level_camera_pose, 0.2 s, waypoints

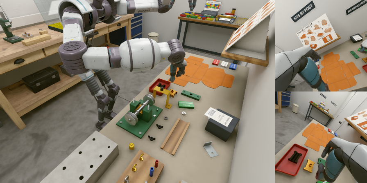R 233 515 767, 1 100 0, 66 0 75, 14, tips 24 33 133, 26 82 135, 8 54 93. L 293 194 1154, 0 100 0, -91 0 42, 119, tips 22 14 152, 30 -130 154, 6 -130 154. Base. Camera 656, 0 63 78, 100 0 0
R558629442501600500566500575014t500500500i500500500m500500500 L573549539500600500409500542119t500500500i500500500m500500500 B500500500

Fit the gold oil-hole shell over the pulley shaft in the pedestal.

R560637443500600500563500578014t500499500 L573548538
